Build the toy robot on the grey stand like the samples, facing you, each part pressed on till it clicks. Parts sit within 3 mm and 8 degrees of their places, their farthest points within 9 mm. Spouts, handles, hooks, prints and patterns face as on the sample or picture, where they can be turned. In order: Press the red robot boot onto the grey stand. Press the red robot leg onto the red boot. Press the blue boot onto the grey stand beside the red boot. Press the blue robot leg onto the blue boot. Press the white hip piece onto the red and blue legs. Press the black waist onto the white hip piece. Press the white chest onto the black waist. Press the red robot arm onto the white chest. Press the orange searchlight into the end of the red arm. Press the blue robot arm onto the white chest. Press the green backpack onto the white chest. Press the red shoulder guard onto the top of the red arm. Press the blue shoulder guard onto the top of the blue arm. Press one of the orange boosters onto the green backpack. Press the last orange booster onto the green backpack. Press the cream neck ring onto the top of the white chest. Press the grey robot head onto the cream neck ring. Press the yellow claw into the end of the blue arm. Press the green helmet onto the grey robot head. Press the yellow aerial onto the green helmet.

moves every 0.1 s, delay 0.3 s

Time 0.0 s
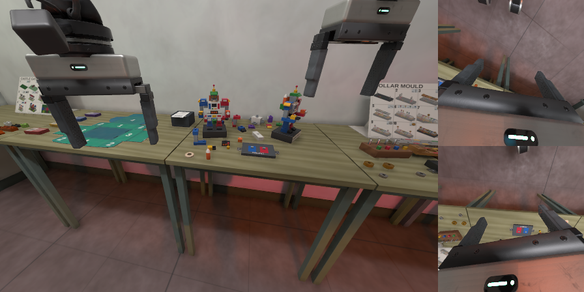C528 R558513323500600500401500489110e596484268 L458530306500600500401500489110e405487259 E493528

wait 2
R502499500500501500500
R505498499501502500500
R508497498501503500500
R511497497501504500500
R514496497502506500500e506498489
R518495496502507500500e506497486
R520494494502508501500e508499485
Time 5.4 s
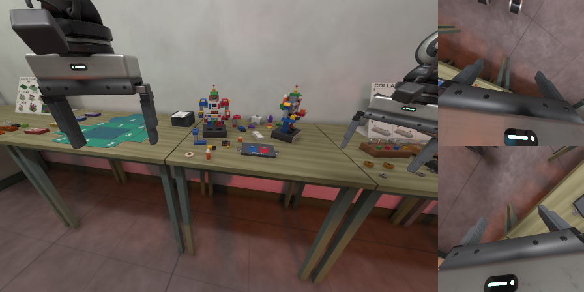C528 R592548324489599498431494572110e623520262 L458530306500600500401500489110e405487259 E493528

R505496501501502496500e499494498
R504497500500501497500e499495499
R502498501500501498500e499497500
R501499501e499498500
R501500500
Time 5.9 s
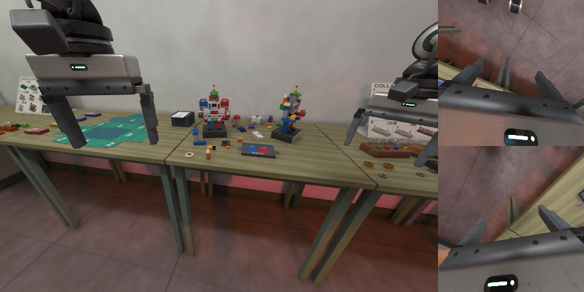C528 R595546324498600500433499574110e622515262 L458530306500600500401500489110e405487259 E493528

hold
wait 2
R500499500 L500499500
R500495500e500494500 L500495500e500495500
R500488500e500488500 L500489500e500488500
R500482500e500482500 L500482500e500482500
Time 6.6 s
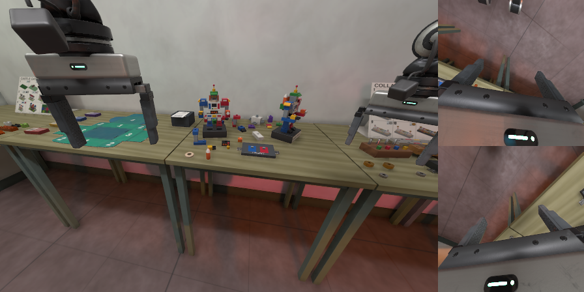C528 R595545325499600500434500575110e622514262 L458530306500600500401500489110e405487259 E493528

R500478500500500499500e500479500 L500477500e501479500
R500474500e499477501 L500474500e501478500
R500476500e500478500 L500477500e500479500
R500479500e500479500 L500480500e500479500
R500481500e500480500 L500480500e500479500
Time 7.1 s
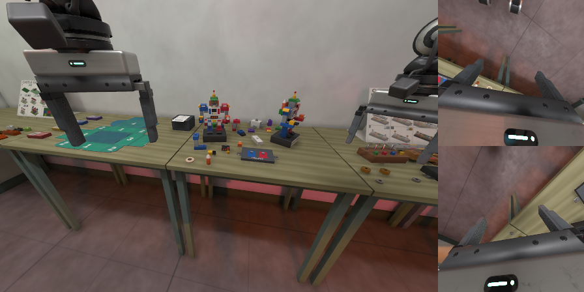C528 R595544325500600500434500575110e621515262 L458529306500600500401500489110e405488259 E493528

R500480500e500480500 L500479500e500479500
R500480500e500479500 L500480500e500480500
R500480500e500480500 L500480500e500480500
R500479500e500480500 L500479500e500480500
R500480500e500480500 L500480500e500480500
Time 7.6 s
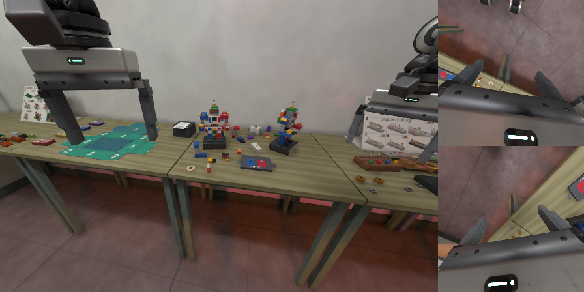C528 R595544325500600500434500575110e621513262 L458529306500600500401500489110e405487259 E493528

R500480500e500480500 L500481500e500480500
R500480500e500480500 L500481500e500480500
R500482500e501481500 L500482500e500480500
R500487500e502482499 L500486500e498481501
R500493500e501489499 L500492500e498488501
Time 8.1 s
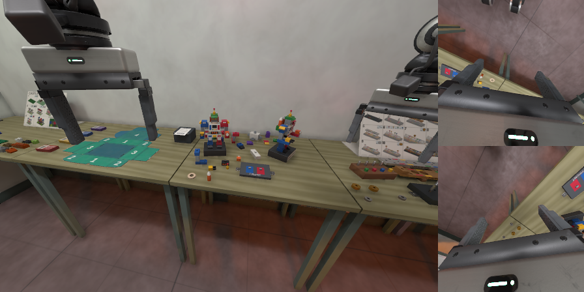C528 R595544325500600500434500575110e621514262 L458528306500600500401500489110e405488259 E493528

L500498500
hold
hold
hold
hold
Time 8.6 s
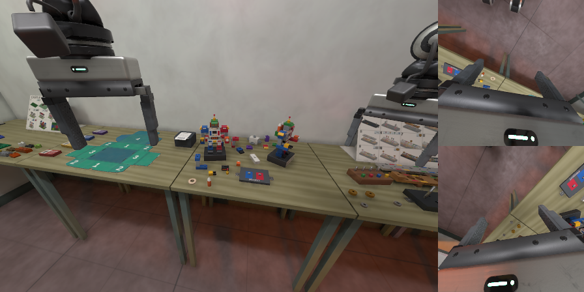C528 R596546325500600500434500575110e622514262 L458531306500600500401500489110e404487259 E493528

B503500497
B512500491
B524500482
B536499473
B547498465
L501500501 B555498459
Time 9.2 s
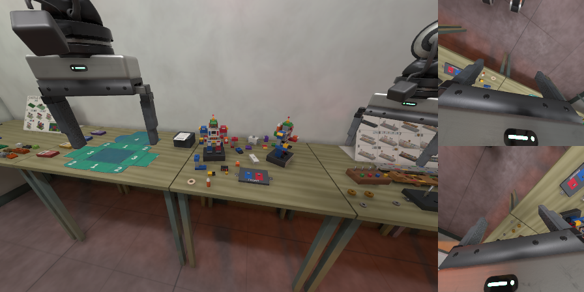C528 R595545325500600500434500575110e622514262 L458530306500600500401500489110e404487259 E493528

R501501501 B560498454
B563497451
L501500501 B565497451
L501500501 B564497452
R500500500 B560497454
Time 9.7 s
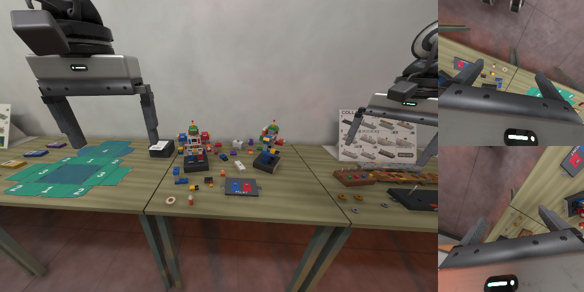C528 R596546324500600500434500575110e622514262 L458530306500600500401500489110e405487259 E493528

B554498458
B546499464
B536499472
R499499499 B525499481
L500499498 B513499490
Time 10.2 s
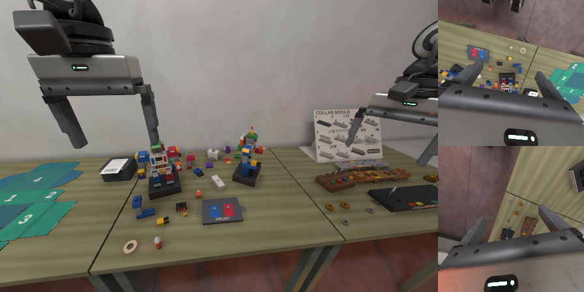C528 R596546324500600500434500575110e622514261 L458530306500600499401500489110e405487259 E493528

R499499499 B504500499
B502500509
L499500499 B504500520
B507500530
R499500502 B510501540
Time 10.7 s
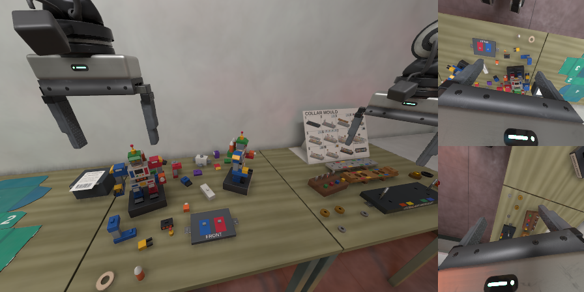C528 R595546324500600500434500575110e621514261 L458530306500600499401500489110e404487259 E493528

L499500499 B512501549
R499500501 B513501557
B515501563
R500500500 B516501569
L499500501 B517501574
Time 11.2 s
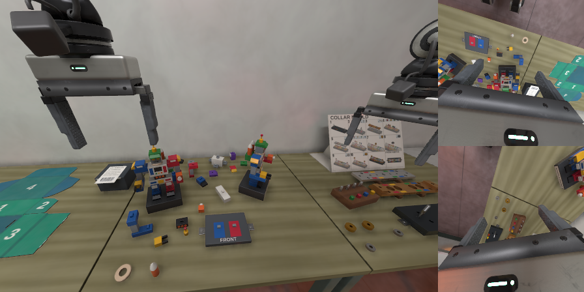C528 R595546325500600500434500575110e621514262 L457531306500600500401500489110e404487259 E493528

B518501578
R499500500 B519501579
B518501580
B518502579
B518502577
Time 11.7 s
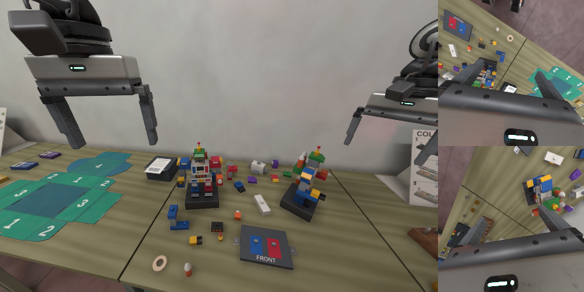C528 R595546325500600500434500575110e621514262 L457530306500600500401500489110e404487259 E493528

B517501574
B516501569
B514501563
B513501555
R501500499 B511500547
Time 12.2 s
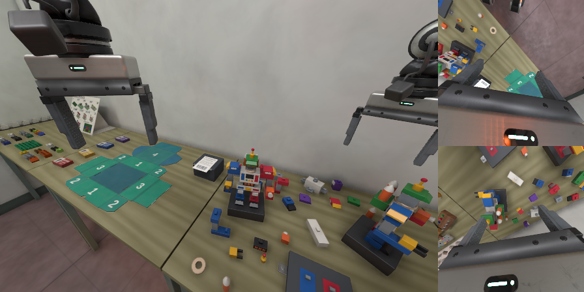C528 R595546325500600500434501575110e621514262 L457531306500600500401500489110e404487259 E493528

B509500539
B506500529
R500499499 B504500519
L501500500 B502500509
R502500499 L502500500
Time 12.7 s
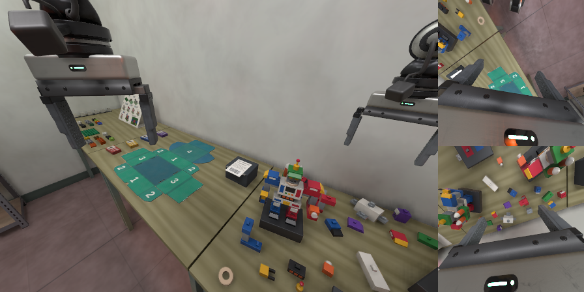C528 R595546325500600500434501575110e621514262 L457530306500600500401500489110e404487259 E493528

hold
R500500500
hold
hold
hold
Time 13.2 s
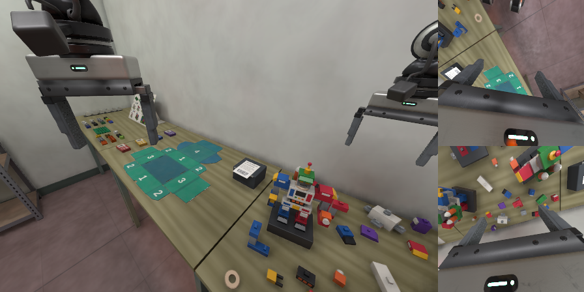C528 R596546325500600500434500575110e621514262 L458530306500600500401500489110e404487259 E493528

E499501
E489514
E469541
E447569
E434585
E439579
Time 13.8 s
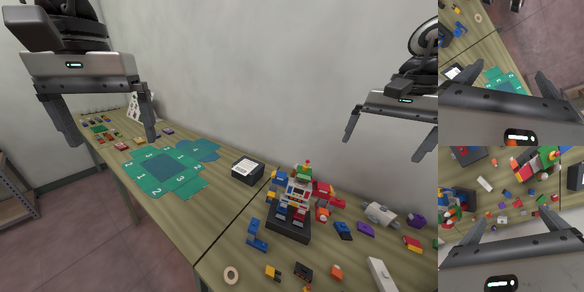C530 R593545327500600500432500573110e621514265 L456530305500600500401500486110e404487257 E492530

E459553
hold
hold
hold
hold
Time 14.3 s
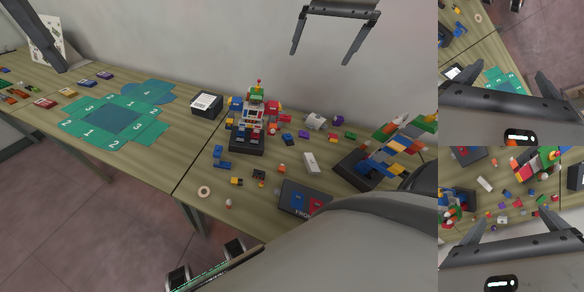C551 R561537352500600500414500551110e605505300 L435521293500600500409500459110e399478232 E476551

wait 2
R500508507502500499460
R500517516504500498460
R499528526505500497466
R498536533505501497500
R498540536506501496500
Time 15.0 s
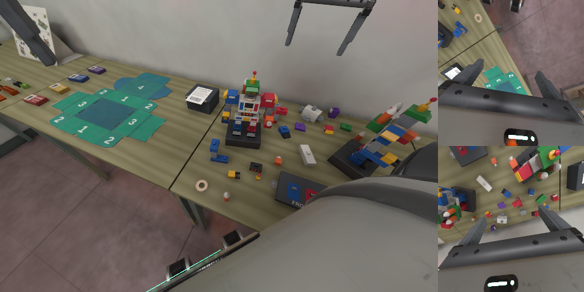C552 R559537355501600501413500550101e604505302 L434521292500600500409500458110e399478231 E475552

R498540536506500496500
R498539536506500497500e486510516
R499539537506500497500e485514517
R499540537507500497500e483514518
R498540536507500497500
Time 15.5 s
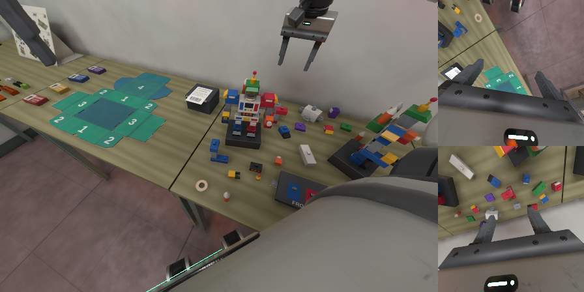C552 R558556371507599510414501550067e598507309 L434521292500600500409500458110e399478231 E475552

R498540536507501497500
R498539537506501497500
R498539537506500497500
R498539537507500497500
R498539535507500497500
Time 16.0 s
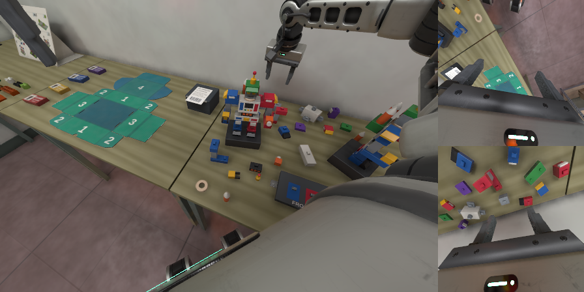C552 R558578391513597521414501551067e588514319 L434521292500600500409500458110e399478231 E475552

R498537531506500496500
R498530522506500497500
R499521514505500498500
R500510507
R499503502502500499500
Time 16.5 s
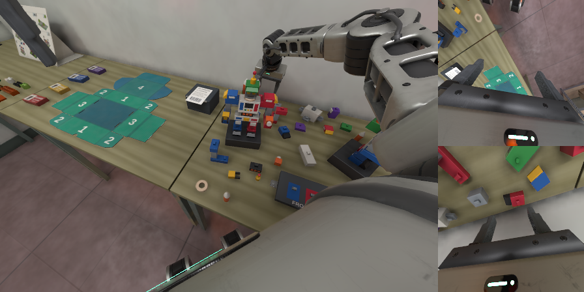C552 R557599409520593531414501552067e570527327 L434521292500600500409500458110e399478231 E475552

hold
R501499500
hold
hold
R500505500
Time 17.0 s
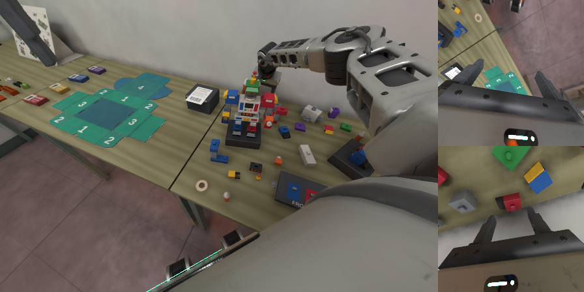C552 R557604413522591535414500552067e566531328 L434521292500600500409500458110e399478231 E475552

R500511499499501501500
R500515499
R500514499
R499512500
R500509500
